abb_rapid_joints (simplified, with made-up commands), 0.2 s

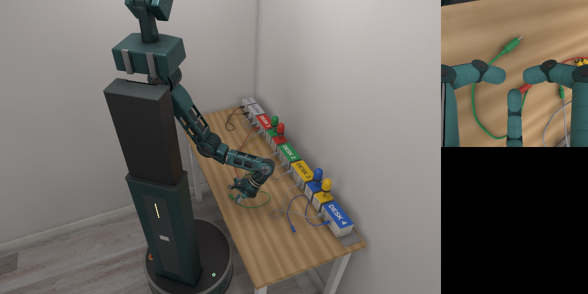R joints 92 23 63 -24 -112 -103, 70 -302 66, 32 48 -82, 95 -14 29, 24, tips 0 -20 136, 17 10 136, -17 10 136. Torso joints 759. Base. Camera -925 -587 1287, 70 26 -67, 32 -95 -4
MoveAbsJ [92.3,22.8,62.6,-24.2,-111.9,-103.0], v10, fine, tool0;
g_MoveTo 23.8;
Set_thumb [0.0,-20.4,136.4];
Set_index [17.3,10.0,136.3];
Set_middle [-17.4,10.1,136.3];
Set_torso [758.7];
Set_base [0.0,0.0,0.0];

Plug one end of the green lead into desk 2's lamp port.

MoveAbsJ [91.9,20.1,63.9,-23.8,-111.0,-102.4], v100, fine, tool0;
g_MoveTo 24.0;
Set_thumb [0.0,-20.8,135.9];
Set_index [17.4,10.2,136.2];
Set_middle [-17.6,9.9,136.0];
